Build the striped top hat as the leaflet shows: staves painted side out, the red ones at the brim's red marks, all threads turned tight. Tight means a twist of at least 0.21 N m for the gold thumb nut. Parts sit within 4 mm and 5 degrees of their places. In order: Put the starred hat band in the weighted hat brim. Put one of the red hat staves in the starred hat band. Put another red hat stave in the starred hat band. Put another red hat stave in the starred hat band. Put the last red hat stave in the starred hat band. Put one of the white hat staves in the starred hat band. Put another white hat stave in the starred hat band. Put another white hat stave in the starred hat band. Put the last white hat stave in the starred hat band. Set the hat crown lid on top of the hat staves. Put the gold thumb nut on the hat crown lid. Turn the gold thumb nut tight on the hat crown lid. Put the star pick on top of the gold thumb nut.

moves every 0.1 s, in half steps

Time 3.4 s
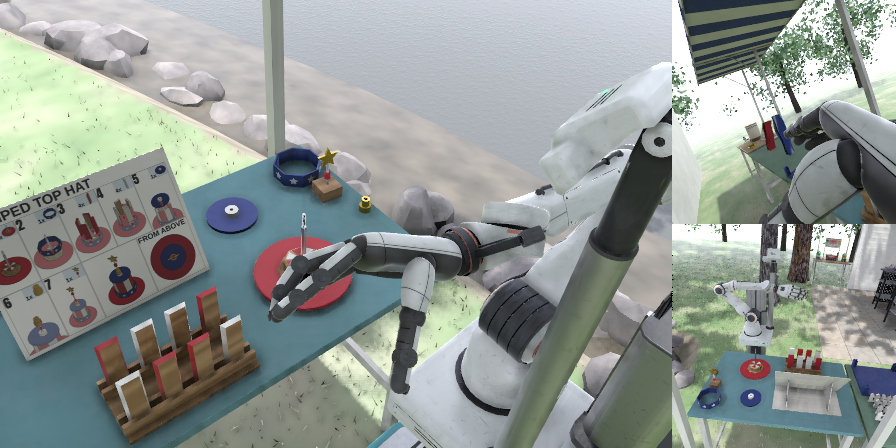C543 R516651358454538420413462532136t521485675i530648677m506649678r482650673l460647646e655660462

R500498502
R500494502
R500482502e502488498
R500470502e504472497
R500458502e504460497
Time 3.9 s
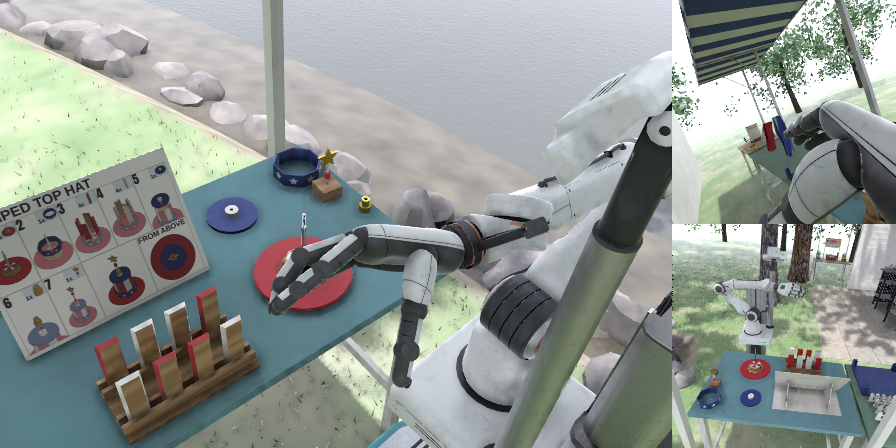C543 R516647357454538420413462532136t521485675i530648677m506649678r482650673l460647646e655657462

R498448502e502456498
R498446502e502458498
R500454502e502462500
R501458504e504464499
R501456504e504462497
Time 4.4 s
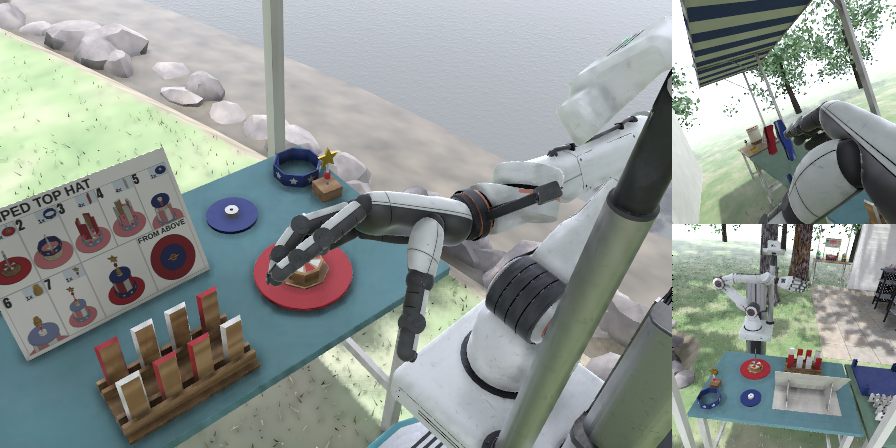C543 R516634358454538420413462532136t521485675i530648677m506649678r482650673l460647646e655645462

R500458502e502462500
R500458502e502460500
R498458502e504460497
R498458502e504462497
R500460502e502464500
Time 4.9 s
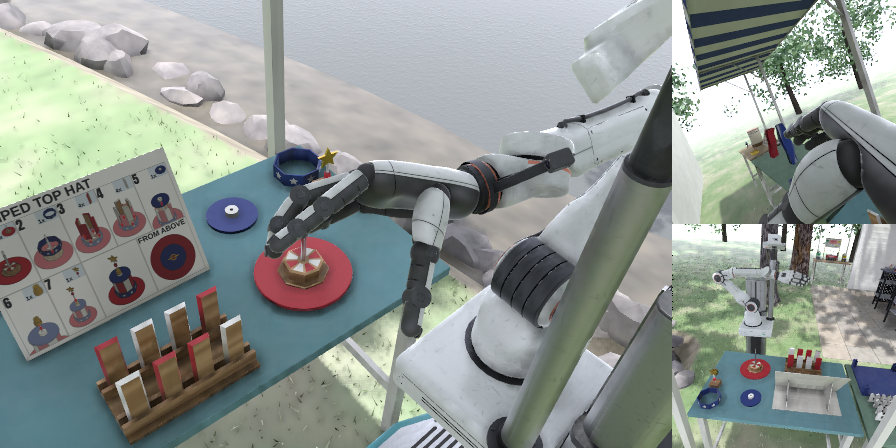C543 R516623357454538420413462532136t521485675i530648677m506649678r482650673l460647646e655634461

R500458502e502464500
R501464504e504464499
R501478504e504470499
R500490502
hold
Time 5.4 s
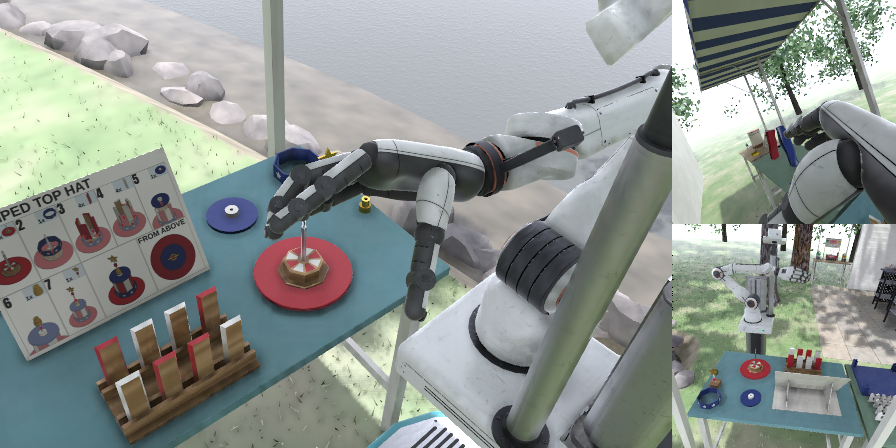C543 R516617358454538420413462532136t521484675i530648677m506649678r482650673l460647646e655625462

hold
hold
hold
B500499500
B501493500
B502483500
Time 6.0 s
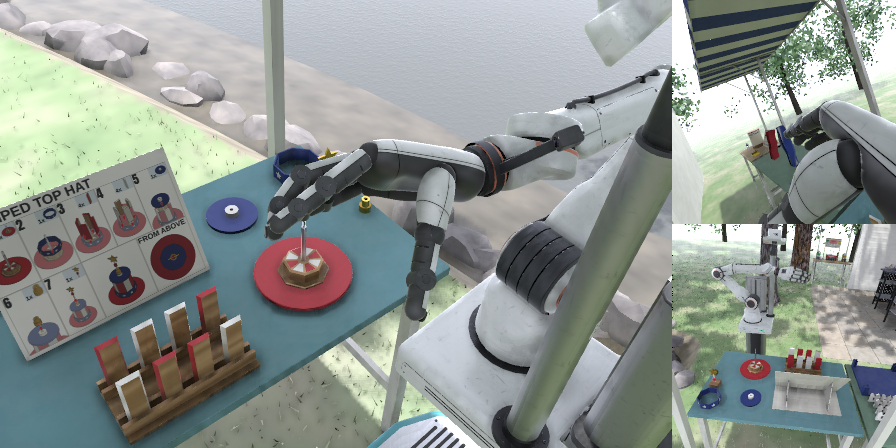C543 R517617358454538420413462532136t521485675i530648677m506649678r482650673l460647646e656625463

B503471500
B504461499
B505453499
B505446500
B506441500
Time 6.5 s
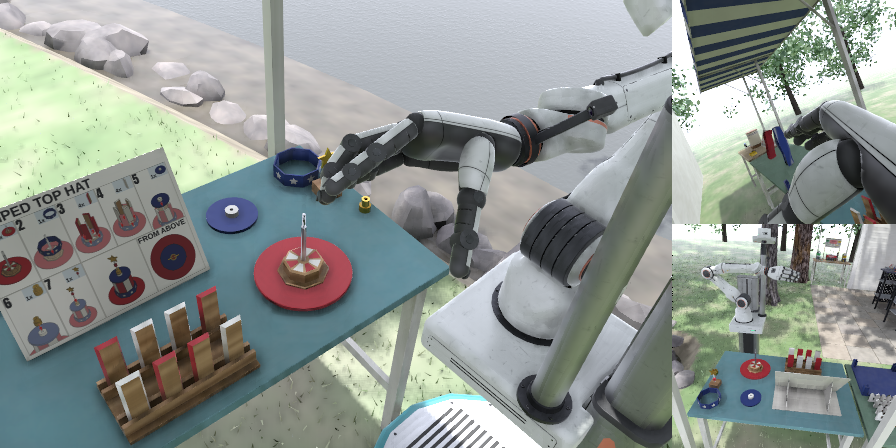C543 R532617375454538420413462532136t521485675i530648677m506649678r482650673l460647646e671626479

B506437499
B507435499
B507435499
B506438499
B506441499
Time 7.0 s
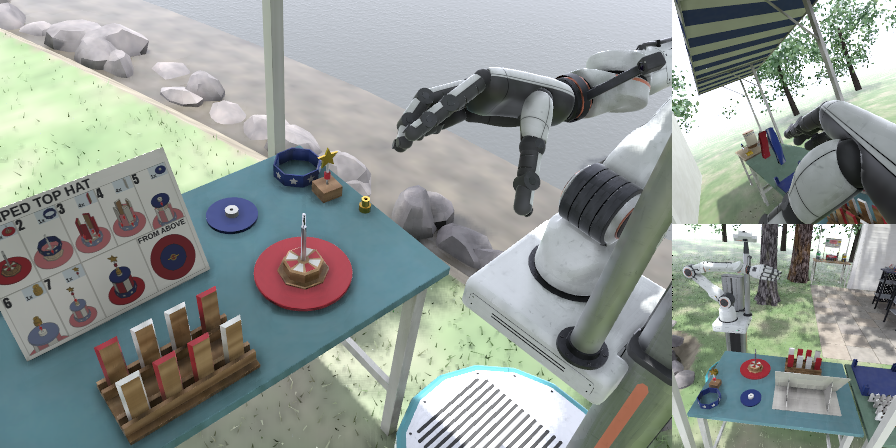C543 R556617402453538420413462532136t521484675i530648677m506649678r482650673l460647646e695626505

B505446500
B505454500
B504463500
B503472500
B502483500
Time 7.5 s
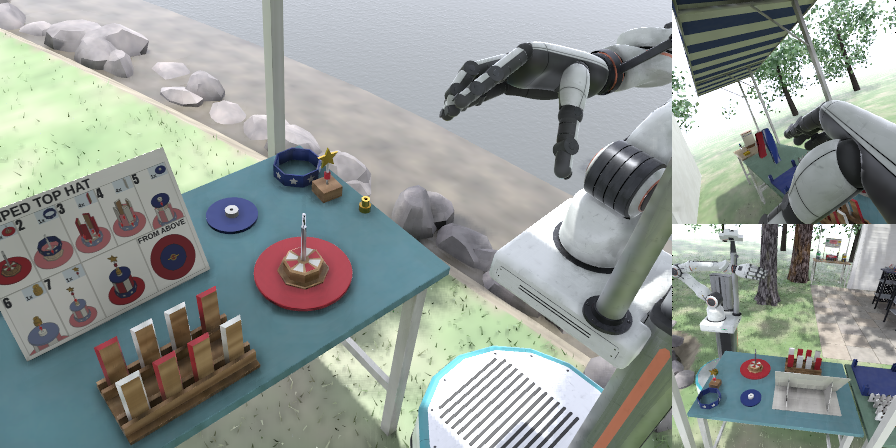C543 R572617419453538420414462533136t521484675i530648677m506649678r482650673l460647646e711626522

B501493500
hold
hold
hold
hold
hold
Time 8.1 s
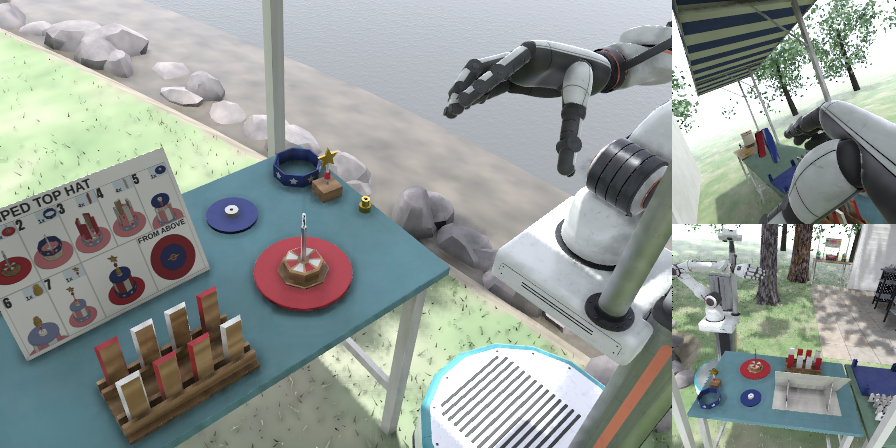C543 R573617420453538420413462532136t521484675i530648677m506649678r482650673l460647646e712625524

Ri499500500m500491500r500498500
Ri496500500m500463493r500472500l501489505
Ri493500499m501428466r501427480l505450508
Ri493500499m503426436r503413438l510414480
Rm503454443r503441426l509423439
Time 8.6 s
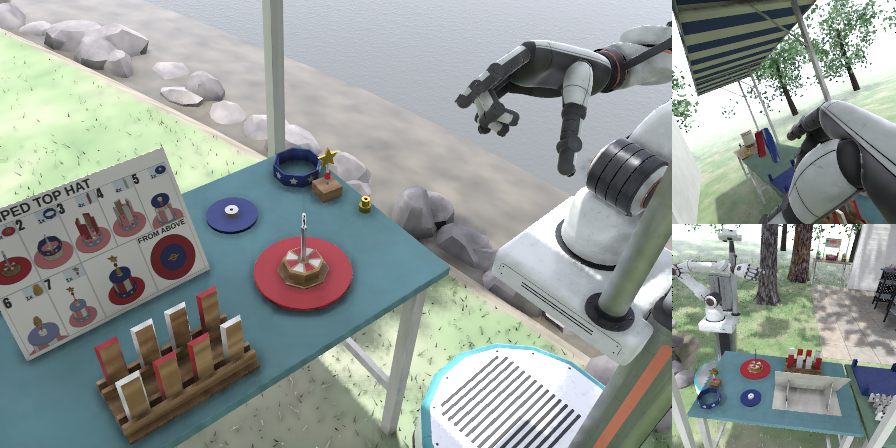C543 R573617420453538420413462533102t521484675i522648676m508568630r484563632l466574643e712625524

Rr502480445l506460437
Rm501497490r501499479l501495459
Rm500499492r501500493l500502491
Rl501500497
Rl501500497
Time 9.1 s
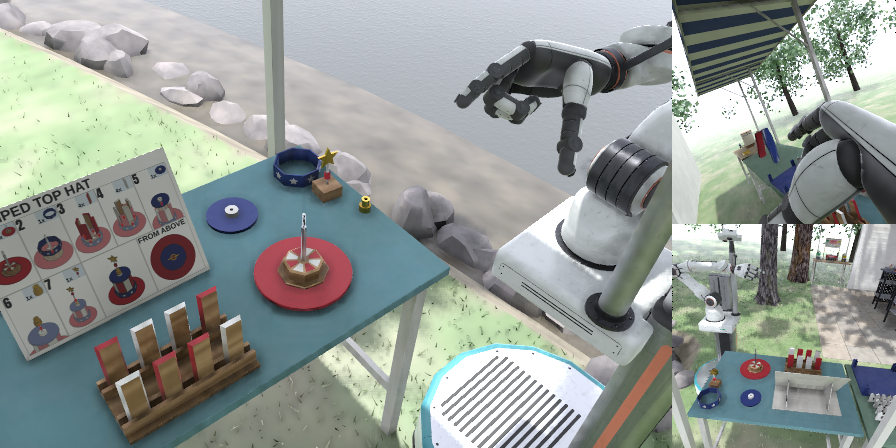C543 R573617420453538420413462532100t521484675i522648676m509562606r486557594l470554588e712625524

Rl500500497
hold
Rl500501499
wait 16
R483500521502508498500t500503501i500497501
R462504544505516493500
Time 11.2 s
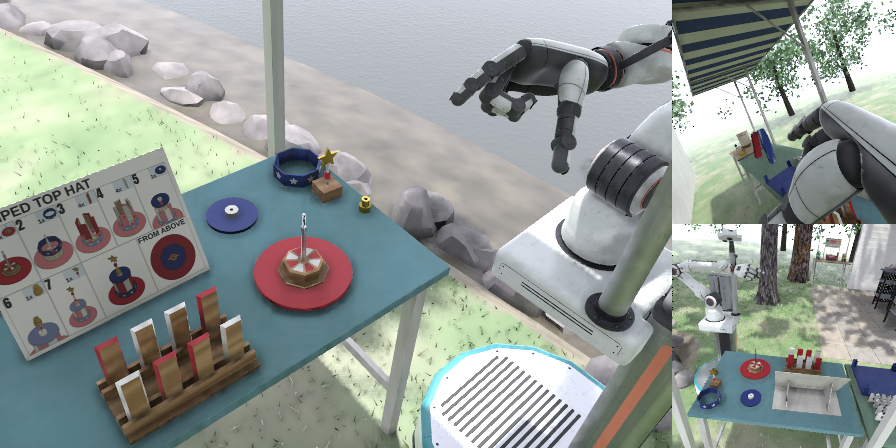C543 R570618423451540423414463535098t522485676i522647676m508562605r486557594l470556585e713625523

R446510562508522489500i500498501
R438512576508526487500
R435514582508528487500
R436514588510528486500
R438518592510528484500
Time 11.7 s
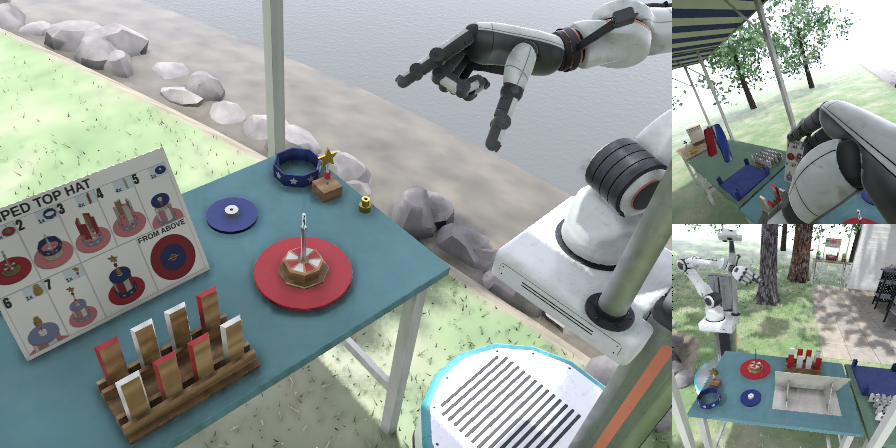C543 R553623444441553439420470552095t522487676i522646677m508562605r486557594l470556585e715617504

R439520594510526484500
R441522595508524485500
R441524599508522485500
R445526599508520485500
R446528601508520485500
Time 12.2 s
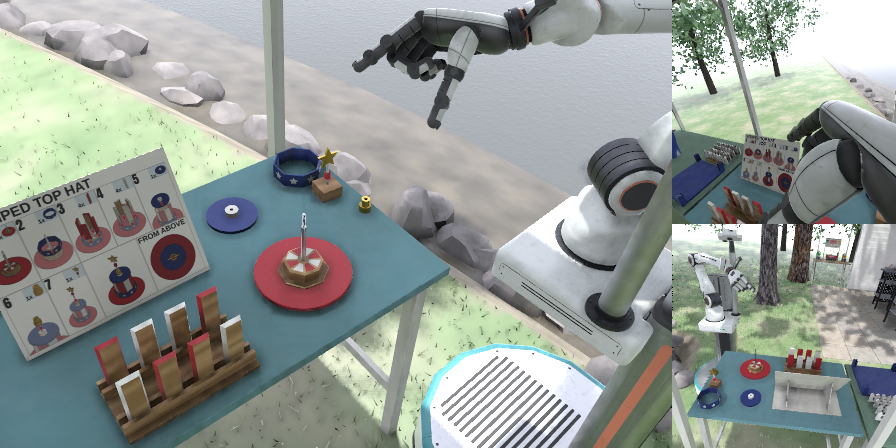C543 R537631469440566454427478564095t522487676i522646677m508562605r486557594l470556585e706606484

R448532600506518485500
R450534600506516485500
R452536602506516485500
R454538600504514485500
R456540599504512485500
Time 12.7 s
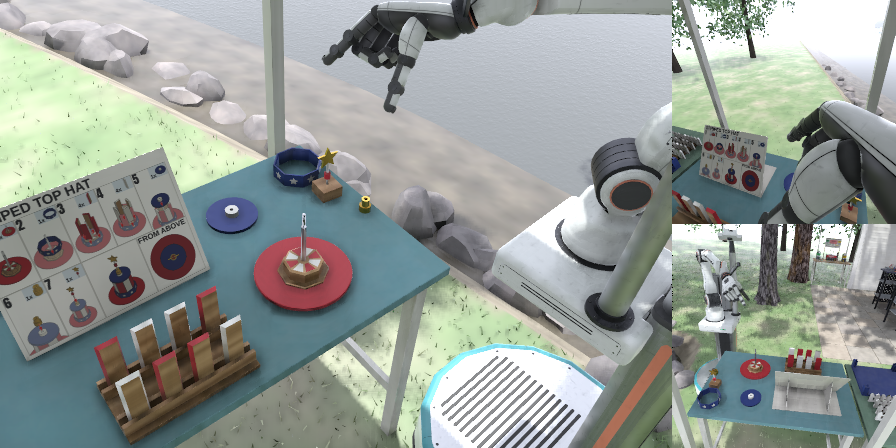C543 R523642495446576463432487572095t522487676i522646677m508562605r486557594l470556585e686596476

R458542599504508485500
R460544599504506485500
R459546597504506485500
R461550596502502486500
R463552596502500486500
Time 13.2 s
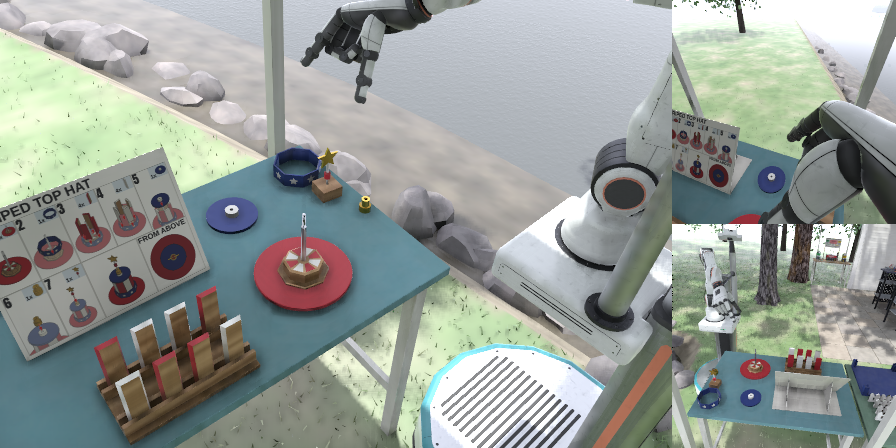C543 R512655521458583465432496573095t522487676i522646677m508562605r486557594l470556585e661591480

R465554596502498488500
R467554592502496488500
R467560592502492488500
R468562589503490490500
R470566589503488492500
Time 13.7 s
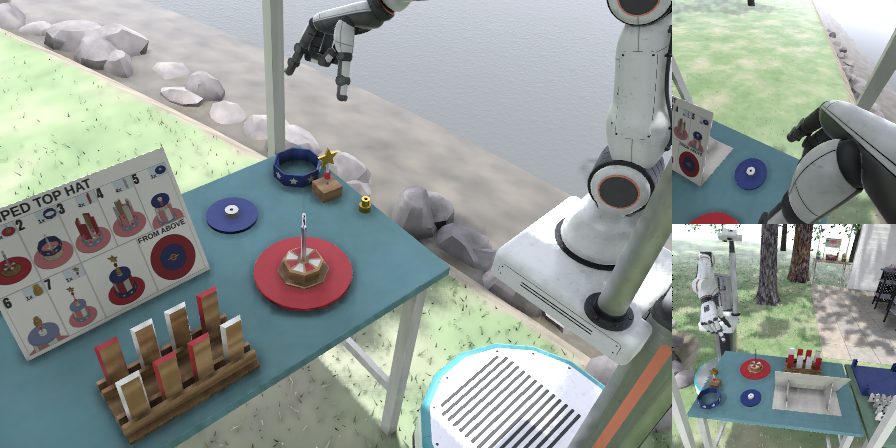C543 R503672546471588463426504567095t522487676i522646677m508562605r486557594l470556585e636594494

R472566587503486493500
R473570583503484493500
R475574582503482495500
R479576576504480497500
R482578571506478499500
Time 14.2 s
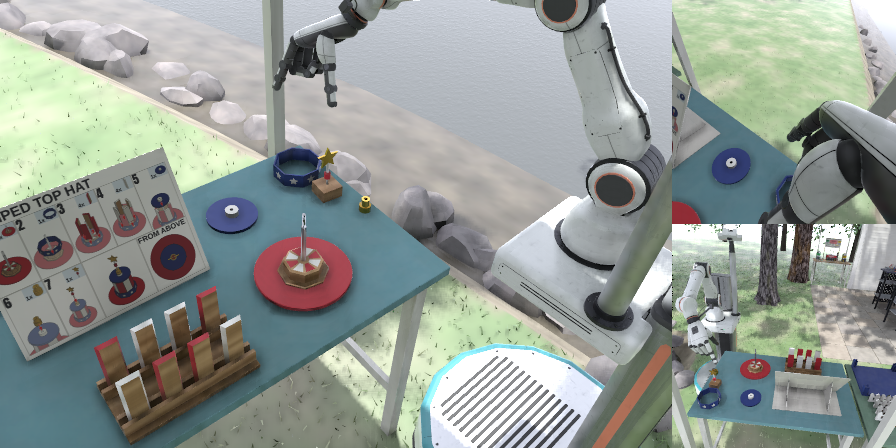C543 R496693568485591460415508552095t522487676i522646677m508562605r486557594l470556585e616607515

R483582567506476499500
R483586563506474501500
R486592557505474503500
R491594548505474505500
R494598539505474505500
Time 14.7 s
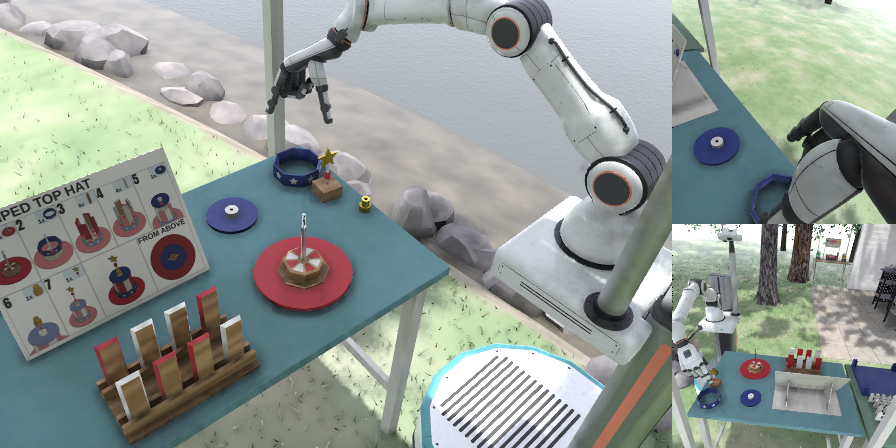C543 R492718584494592462404506528095t522487676i522646677m508562605r486557594l470556585e603630533

R494600531505474507500
R497594523503478508500
R500578514501484508500
R501558506501490506500
R502542502501496504500
